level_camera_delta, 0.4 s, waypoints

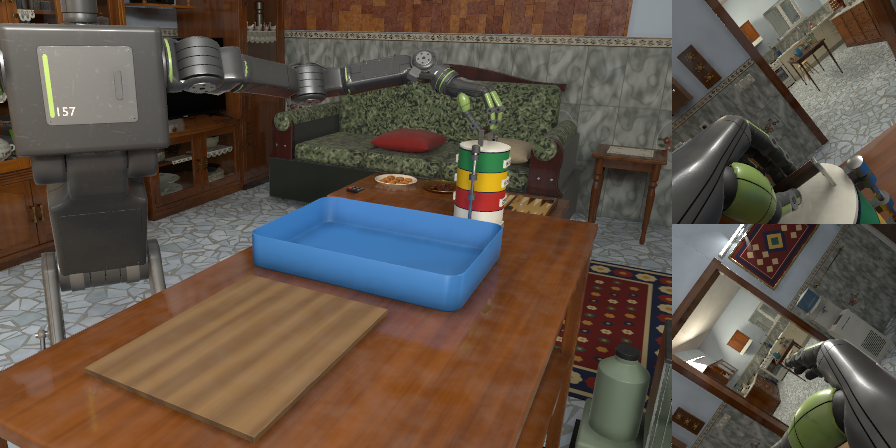R -468 72 715, 96 -14 24, 23 -7 -97, 96, tips 15 -12 123, 21 106 124, 4 106 125, -13 107 122, -28 104 102. L 351 208 1346, 34 90 -28, -72 44 54, 11, tips 14 -33 124, 21 -59 126, 4 -58 125, -13 -56 122, -27 -54 109. Base. Camera 459, 1 32 95, 100 -2 0

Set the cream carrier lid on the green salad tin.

R500500500500500500500 L500496502500500500502t500502500i500498500m500498500r500498500l500498500 B500500500
